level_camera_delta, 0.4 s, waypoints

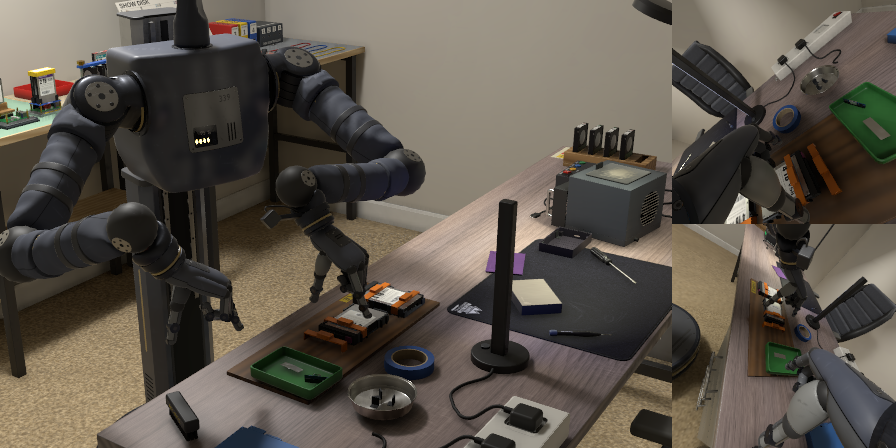R -209 684 1321, 0 100 0, 91 0 41, 67, tips 15 -10 124, 15 100 126, 6 44 74, -10 40 66, -22 39 59. L 2 726 1497, -1 100 0, -83 -1 55, 67, tips 15 10 124, 15 -102 125, 6 -43 74, -10 -40 66, -22 -39 60. Base. Camera 798, 0 36 93, 100 1 0

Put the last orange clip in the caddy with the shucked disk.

R500500499500500500501i500504498m500500499r500500500l500500499 L474504469500501499500t500500500i500499500m500500500r500500500l501500499 B500500500
